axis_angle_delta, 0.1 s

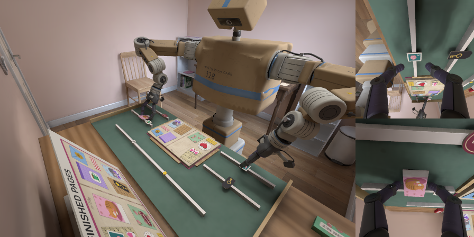R 374 -291 30, 49 -1 -87, 1 100 0, 60, tips 0 -39 146, 0 38 147. L 291 297 65, -1 -42 -91, 100 -2 0, 46, tips 0 32 146, 0 -31 147. Base. Camera 798 448 524, -58 -63 -52, -74 67 2

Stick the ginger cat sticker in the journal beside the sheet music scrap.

right position: 0.0 0.1 0.0; gripper: 5.0; thumb: 0.0 0.5 0.0; index: 0.0 -0.5 0.0
left position: 0.0 0.0 0.0; gripper: 4.6; thumb: 0.0 0.0 0.0; index: 0.0 0.0 0.0
